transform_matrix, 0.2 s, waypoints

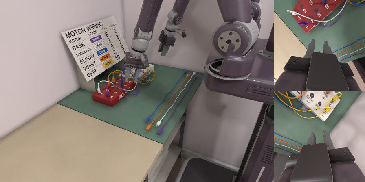R 461 -209 144, 34 -7 -94, 72 -62 31, 30. L 454 156 144, 28 6 -96, -73 -64 -25, 30. Base. Camera 17 814 565, 45 -72 -53, -86 -50 -4
right matrix: 0.606 0.720 0.339 0.461 0.780 -0.622 -0.073 -0.209 0.158 0.308 -0.938 0.144; gripper: 0.030
left matrix: 0.622 -0.729 0.285 0.454 -0.770 -0.635 0.056 0.156 0.140 -0.254 -0.957 0.144; gripper: 0.030
base: 0.000 0.000 0.000

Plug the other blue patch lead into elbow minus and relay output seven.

right matrix: 0.510 0.829 0.230 0.430 0.855 -0.461 -0.237 -0.223 -0.091 0.318 -0.944 0.143; gripper: 0.035
left matrix: 0.518 -0.839 0.165 0.423 -0.849 -0.481 0.218 0.169 -0.103 -0.253 -0.962 0.142; gripper: 0.035
